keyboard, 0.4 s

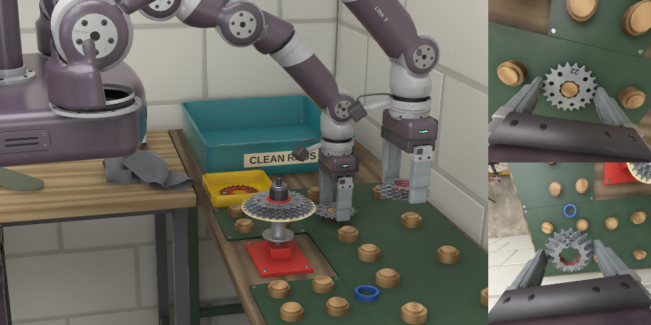R 266 466 1219, 0 100 0, -29 0 96, 84. L 194 640 1551, 0 100 0, -24 0 97, 92. Base. Camera 670, 0 33 94, 100 0 0

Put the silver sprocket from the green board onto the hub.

R> x12 L> r24 x12
